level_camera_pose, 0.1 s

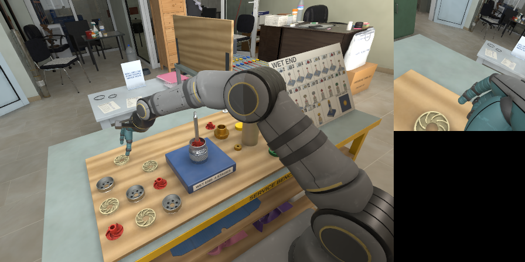R -279 425 563, -36 91 -22, -51 0 86, 44, tips 12 1 105, 13 78 105, 6 36 62. Base. Camera 1273, -4 56 83, 100 7 0
R430606391464591478449500586044t500500500i500500500m500500500 B500500500

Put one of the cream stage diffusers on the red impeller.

R430607391464591478450501587044t500499500
